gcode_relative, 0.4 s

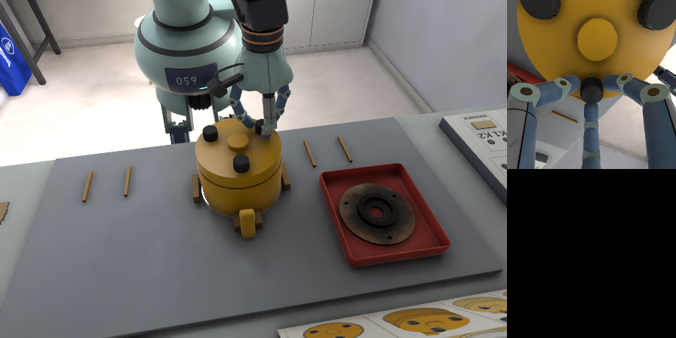R 443 132 145, 0 0 -100, -100 -5 0, 30, tips 0 -23 146, 20 12 146, -20 11 146. Base. Camera 881 52 518, -66 9 -74, 16 99 -2

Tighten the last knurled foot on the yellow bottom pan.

G91 G1 X0.0 Y0.0 Z0.0 A0.0 B0.0 C-0.8 S8.2
M100 (thumb) 0.0 7.5 0.1
M100 (index) -3.9 -2.7 0.1
M100 (middle) 5.6 -2.2 -0.4
